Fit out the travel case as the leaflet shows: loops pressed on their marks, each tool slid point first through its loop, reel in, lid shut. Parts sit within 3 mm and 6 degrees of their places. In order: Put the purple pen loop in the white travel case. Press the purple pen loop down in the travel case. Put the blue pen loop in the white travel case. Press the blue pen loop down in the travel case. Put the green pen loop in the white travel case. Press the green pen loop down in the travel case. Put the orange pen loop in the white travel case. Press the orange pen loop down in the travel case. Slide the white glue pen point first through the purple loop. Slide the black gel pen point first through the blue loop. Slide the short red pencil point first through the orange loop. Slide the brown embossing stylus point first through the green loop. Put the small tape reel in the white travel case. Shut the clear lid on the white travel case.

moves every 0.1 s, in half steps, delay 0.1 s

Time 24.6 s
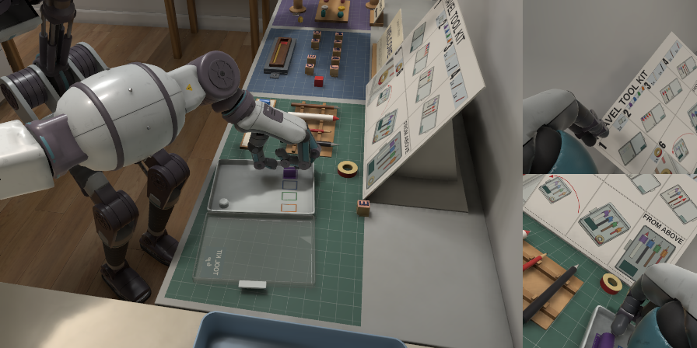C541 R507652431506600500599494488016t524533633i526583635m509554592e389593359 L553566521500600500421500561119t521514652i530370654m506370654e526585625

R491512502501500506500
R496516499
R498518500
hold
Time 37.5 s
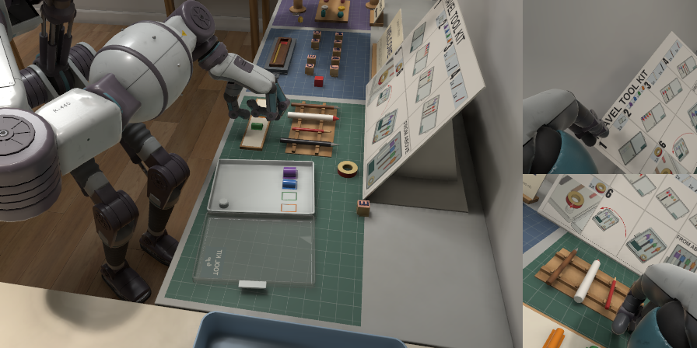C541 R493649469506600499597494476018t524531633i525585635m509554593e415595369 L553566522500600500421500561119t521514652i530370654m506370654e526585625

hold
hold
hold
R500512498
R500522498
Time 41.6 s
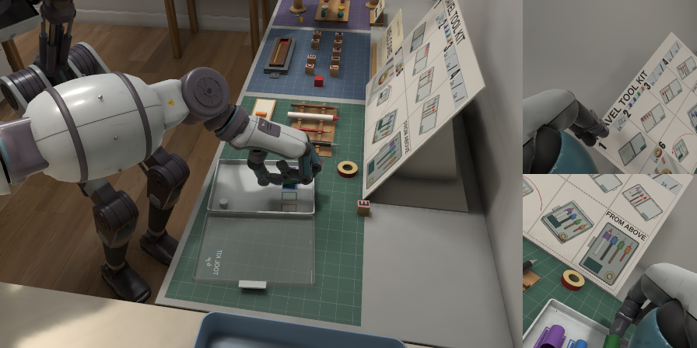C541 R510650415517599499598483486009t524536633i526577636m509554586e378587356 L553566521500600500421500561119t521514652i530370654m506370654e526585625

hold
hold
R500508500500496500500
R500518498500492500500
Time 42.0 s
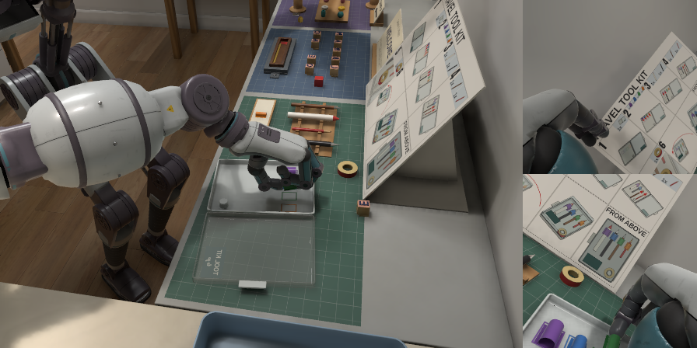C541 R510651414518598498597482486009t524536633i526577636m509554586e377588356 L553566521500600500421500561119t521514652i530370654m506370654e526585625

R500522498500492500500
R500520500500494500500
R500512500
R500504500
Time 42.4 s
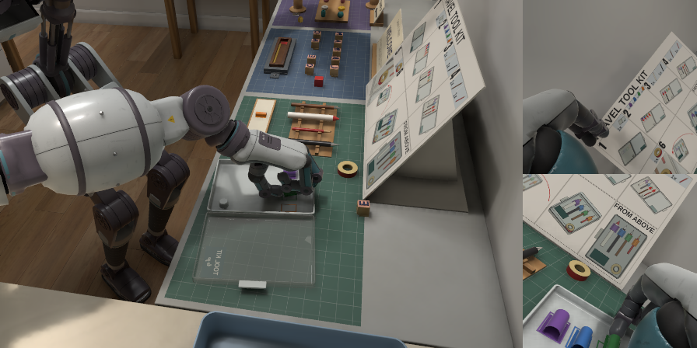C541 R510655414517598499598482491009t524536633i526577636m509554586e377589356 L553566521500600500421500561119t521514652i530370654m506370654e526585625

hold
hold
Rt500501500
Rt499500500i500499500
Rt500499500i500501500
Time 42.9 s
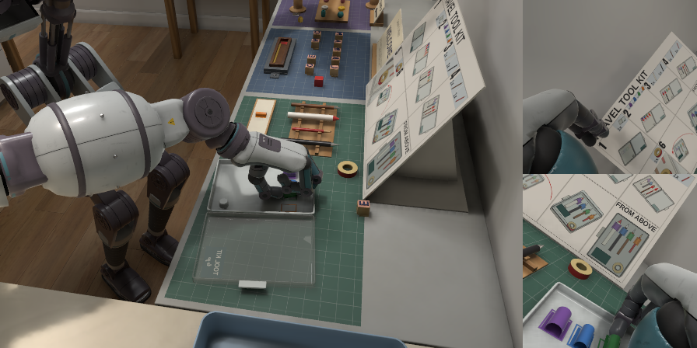C541 R510656414518598499598482492009t524536633i526577636m509554586e377589356 L553566521500600500421500562119t521514652i530370654m506370654e526585625

hold
Rt501498500i500502500
Rt500498500
Rt500496500i499504500
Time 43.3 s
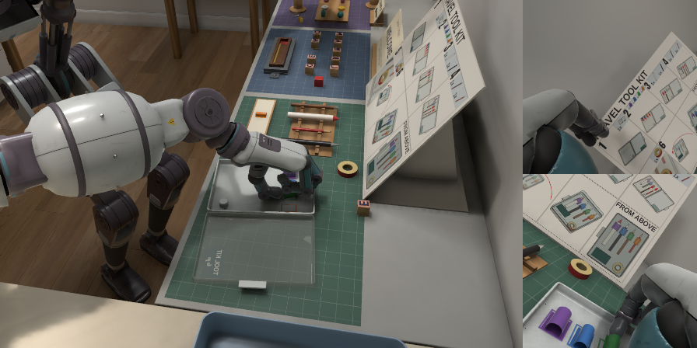C541 R510656414518598499598482492012t524534633i526578636m509554586e377589356 L553566521500600500421500561119t521514652i530370654m506370654e526585625

Rt500498500i499505499m500500503
Rt500501500m500500505
Rm500500505
Rm500500504
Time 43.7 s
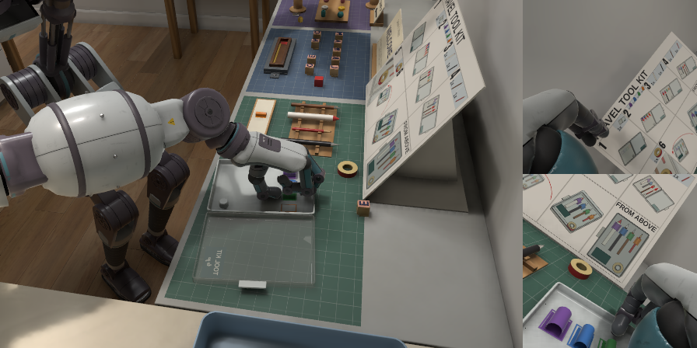C541 R510656414518598499598482492016t524532633i526583635m509554589e377589356 L553566521500600500421500561119t521514652i530370654m506370654e526585625

hold
hold
Rm500500501
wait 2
R500498502501500504500
R498494501502500509500
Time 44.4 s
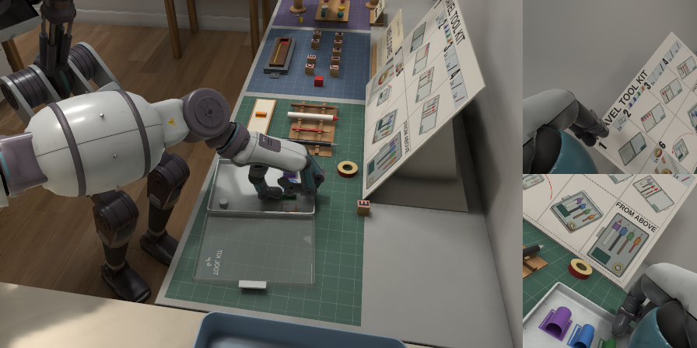C541 R510656414517599499598483492015t524533633i525584635m509554593e377589356 L553566521500600500421500561119t521514652i530370654m506370654e526585625

R496490501500500510500
R494492501499502512500
R493494503500502510500
R492494500500500510500
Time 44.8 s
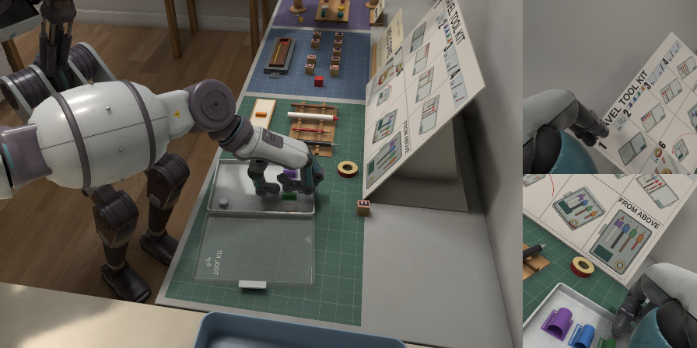C541 R508654415510600499599490491015t524533633i525584635m509554593e379586356 L553566521500600500421500561119t521514652i530370654m506370654e526585625

R489496502502500511500
R487496501502500511500
hold
R498498500
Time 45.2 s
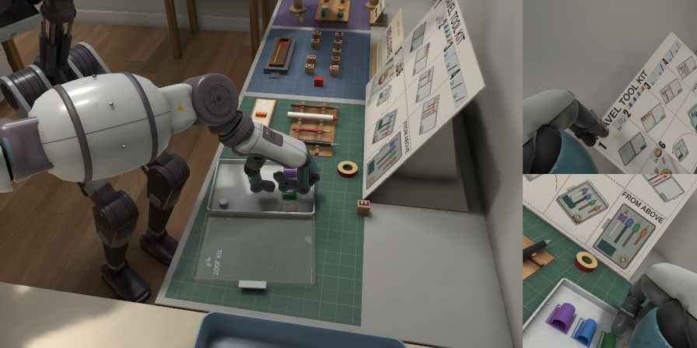C541 R506653415503600500600497491015t524533633i525584635m509554593e381583356 L553566521500600500421500561119t521514652i530370654m506370654e526585625

R500500500500500502500
hold
hold
R494502490499500496500e482496496
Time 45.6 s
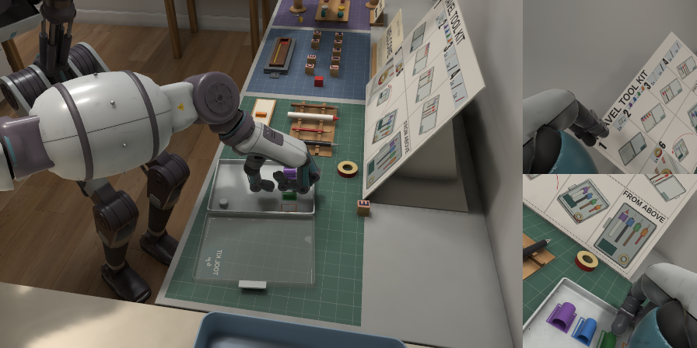C541 R506653415502600500600498491015t524533633i525584635m509554593e381583356 L553566521500600500421500561119t521514652i530370654m506370654e526585625

R486504480500500492500
R486506480500500492500
R491510488
R497514495500500498500
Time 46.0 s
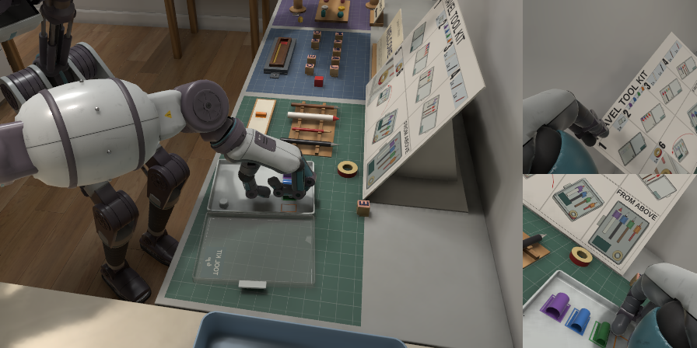C541 R503654412507600499599493491015t524533633i525584635m509554593e376583355 L553566521500600500421500562119t521514652i530370654m506370654e526585625

R500514498
hold
R500502500
hold
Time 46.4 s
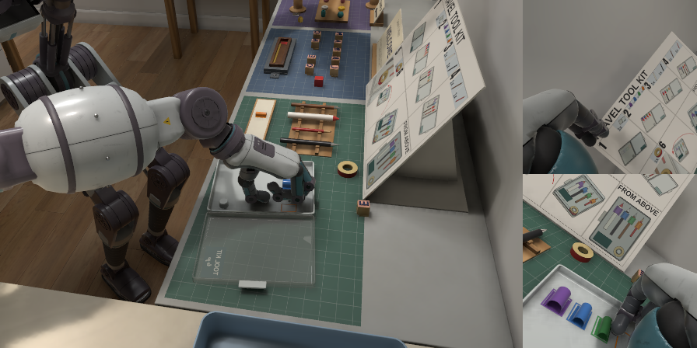C541 R503656411507600500599493491015t524533633i525584635m509554593e375585355 L553566521500600500421500561119t521514652i530370654m506370654e526585625

hold
R500500502
R501500504
R501500504
R499500504
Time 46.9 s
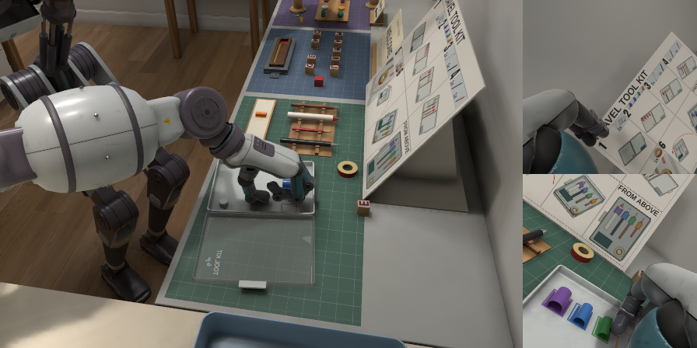C541 R503656412507600500599493491015t524533633i525584635m509554593e375585355 L553566521500600500421500561119t521514652i530370654m506370654e526585625

hold
hold
hold
R500496500
R502492499
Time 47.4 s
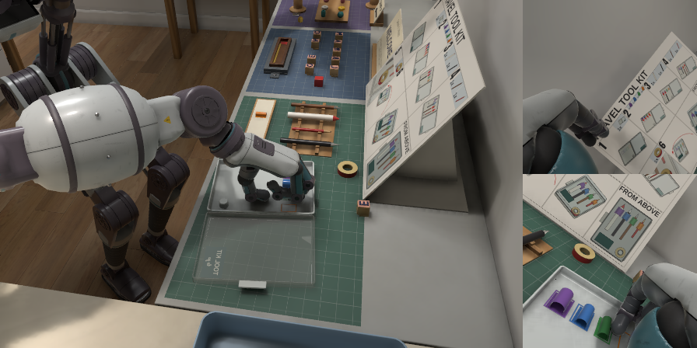C541 R503656412507600500599493491015t524533633i525584635m509554593e375585355 L553566521500600500421500561119t521514652i530370654m506370654e526585625

R503488503500500502500
R506486508501500504500
R511488515501500506500
R513492515500500508500
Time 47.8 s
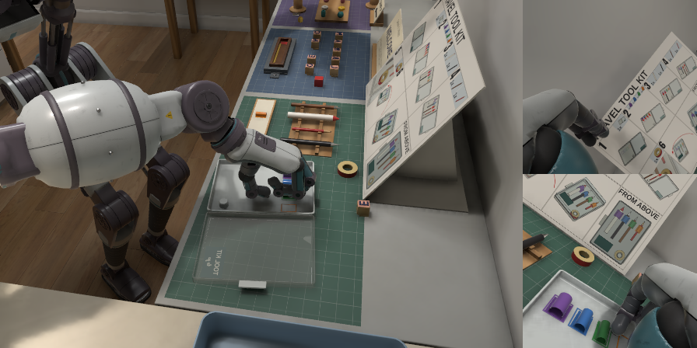C541 R504654413506600500599494491015t524533633i525584635m509554593e377584355 L553566521500600500421500561119t521514652i530370654m506370654e526585625

R510498511
R503500503
hold
hold
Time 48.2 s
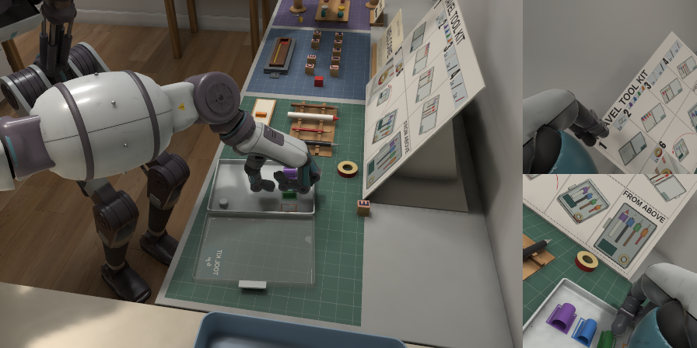C541 R506653415502600500600498491015t524533633i525584635m509554593e381583356 L553566521500600500421500562119t521514652i530370654m506370654e526585625

hold
hold
hold
R493504503500502500500
R489510504500504500500e496500499
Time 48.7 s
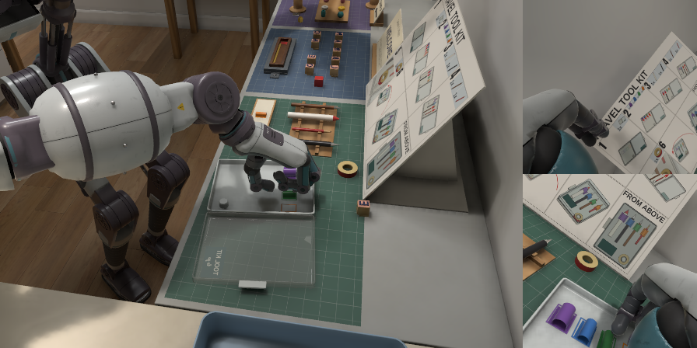C541 R506653415502600500600498491015t524533633i525584635m509554593e381583356 L553566521500600500421500561119t521514652i530370654m506370654e526585625

R493512503500504500500
R498510501
R500514500i500500501
R498516500
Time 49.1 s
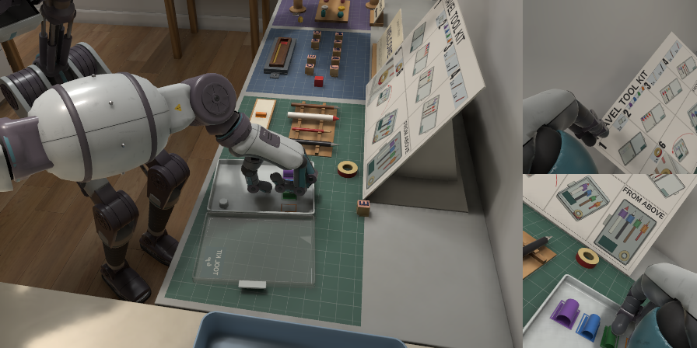C541 R504655416503600500599497488015t524533633i526583634m509554593e381583356 L553566521500600500421500561119t521514652i530370654m506370654e526585625

R498516500
hold
Ri499501503
hold
Ri499502504
hold
R496512501t500498500i499505504
R496492501i499506504
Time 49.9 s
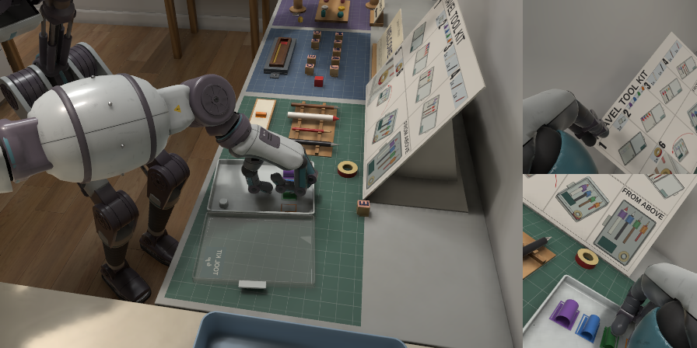C541 R505655415504600500599497489014t524533633i526582634m509554593e380584356 L553566522500600500421500561119t521514652i530370654m506370654e526585625

R497470505
R497460532500502502500
R493462564500504500500i500499498e532484503
R489478590500504500500i500498497e551494510
